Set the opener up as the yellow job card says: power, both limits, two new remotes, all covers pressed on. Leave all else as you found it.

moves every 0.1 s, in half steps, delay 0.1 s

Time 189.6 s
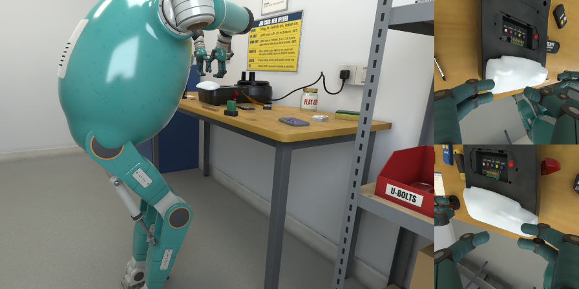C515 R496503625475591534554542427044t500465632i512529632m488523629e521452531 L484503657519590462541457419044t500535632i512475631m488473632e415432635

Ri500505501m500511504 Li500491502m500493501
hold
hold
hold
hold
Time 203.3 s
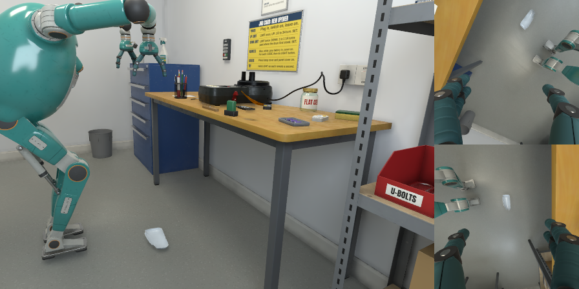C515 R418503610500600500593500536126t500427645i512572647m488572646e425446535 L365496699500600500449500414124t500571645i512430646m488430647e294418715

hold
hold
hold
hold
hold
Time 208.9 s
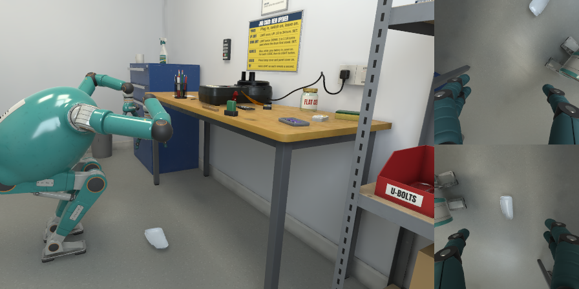C515 R418595610500600500593500536126t500427645i512572647m488572646e444561544 L364587700500600500449500414124t500571645i512430646m488430647e298518731

hold
hold
hold
hold
hold
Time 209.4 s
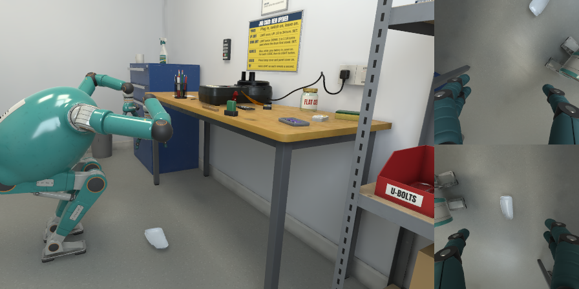C515 R418595610500600500593500536126t500427645i512572647m488572646e444561544 L364588700500600500449500414124t500571645i512430646m488430647e298518731

R500524500e499500490
R500554500e497502480
R501586498e493526480
R498612499e488548484
R498626499
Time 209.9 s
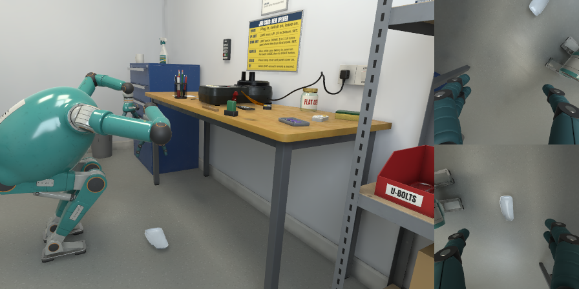C515 R418613610500600500593500536126t500427645i512572647m488572646e443566540 L364588700500600500449500414124t500571645i512430646m488430647e298519731

R498632499
R500634500
R501632498
R499634497
R498632499501498498500
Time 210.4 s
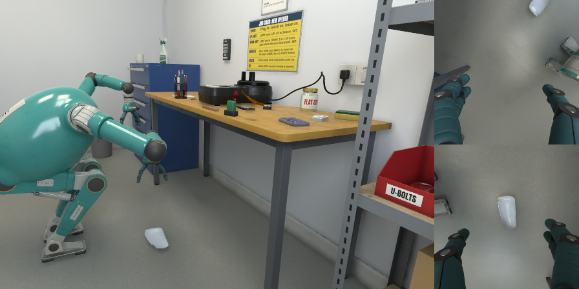C515 R418649610500600500593500536126t500427645i512572647m488572646e437585537 L364588700500600500449500414124t500571645i512430646m488430647e298519731

R500632500
R500632500
R499632497500500500500
R499630497
R500628500e467552523
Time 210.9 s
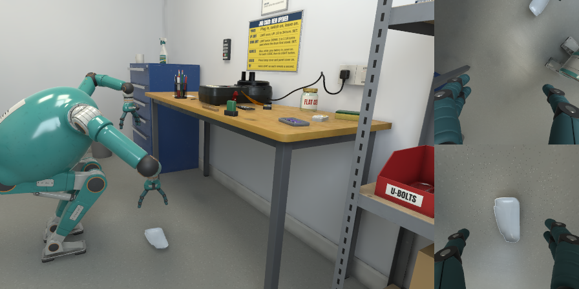C515 R417685610499600500593501537126t500427645i512572647m488572646e427602540 L364588700500600500449500414124t500571645i512430646m488430647e298519731

R500620500e469546526
R500594500
R499564497
R501532498
R500508500
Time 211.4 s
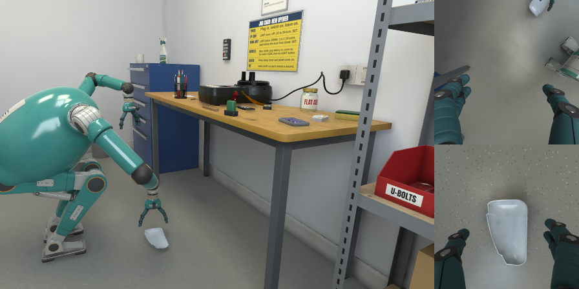C515 R417708609500600500593500537126t500427645i512572647m488572646e421611545 L364588700500600500449500414124t500571645i512430646m488430647e298519731

hold
hold
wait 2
R500516500t500506500i500495500m500494500
R501534503502500501500
R501546503501498503500m500495500
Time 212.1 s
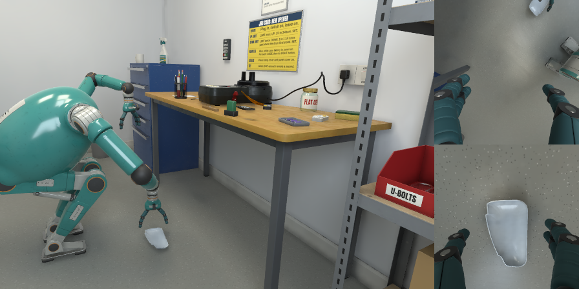C515 R417709610500600500593500537126t500428646i512571647m488571647e420612546 L364588700500600500449500414124t500571645i512430646m488430647e298519731

R502548501t500503500i500496500m500497500
R499538502502500501500t500500501i500499500m500499500
R500526500t500503501i500497501m500496501
R502518501t500501500i500499500m500499500
R500516500t500503500i500498500m500497500
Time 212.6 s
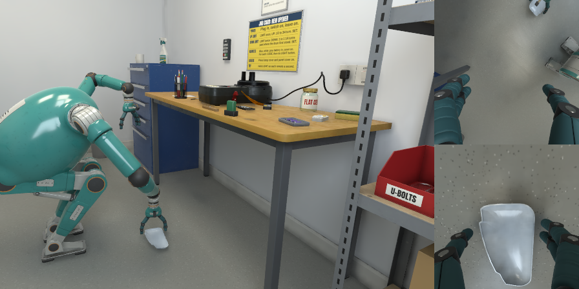C515 R417720610498600501593501537115t500433646i512565647m488565647e416616550 L364588700500600500449500414124t500571645i512430646m488430647e298519731

R500510500t500507501i500494501m500493501
Rt500501500i500499500m500499500
Rt500498499i500501499m500503499
Rt500500499i500499499m500498499
Rt500506499i500492499
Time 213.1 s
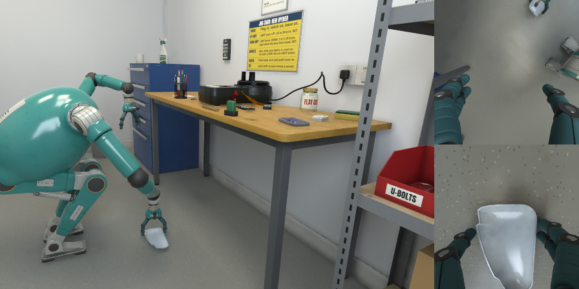C515 R417722610498600501593501537108t500437646i512562647m488561647e415617551 L364588700500600500449500414124t500571645i512430646m488430647e298519731

Rt500505500i500496500m500495500
Rt500504500i500495500m500495500
Rt500498500i500499500m500499500
Rt500504501i500495501m500495501
Rt500510501i500492501m500492501
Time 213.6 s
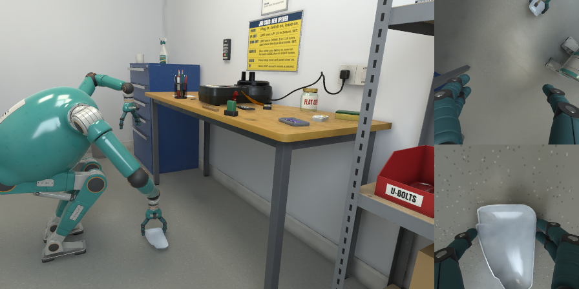C515 R417722610498600501593501537100t500440646i512557647m488557646e415617551 L364588700500600500449500414124t500571645i512430646m488430647e298519731

Rt500514501i500489501m500489501
hold
Rt500514500i500488500m500488500
Rt500515500i500488500
hold
